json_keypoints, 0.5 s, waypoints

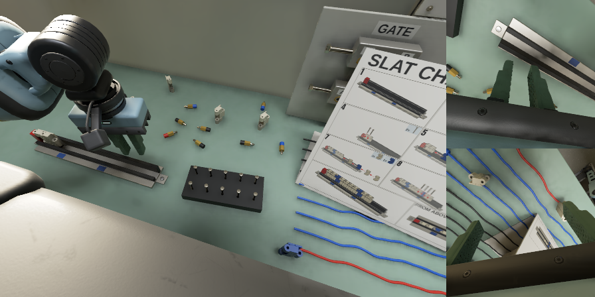R 337 -574 156, 1 1 -100, -86 51 0, 110. L 364 280 95, 0 1 -100, -31 95 1, 22. Base. Head 17 54. Camera 189 22 435, 56 17 -81, 30 -95 0
{"right": {"points": [336.5, -575.1, 276.4, 393.3, -607.4, 156.6, 281.6, -541.0, 156.3]}, "left": {"points": [364.6, 278.7, 214.8, 357.6, 300.0, 95.1, 370.5, 259.8, 94.6]}, "base": [0.0, 0.0, 0.000], "head": [0.302, 0.949]}

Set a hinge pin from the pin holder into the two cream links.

{"right": {"points": [336.4, -575.4, 277.3, 393.2, -607.6, 157.5, 281.5, -541.1, 157.1]}, "left": {"points": [351.9, 165.1, 204.8, 357.1, 186.8, 85.1, 347.4, 145.8, 84.6]}, "base": [0.2, 0.4, 0.000], "head": [0.301, 0.947]}
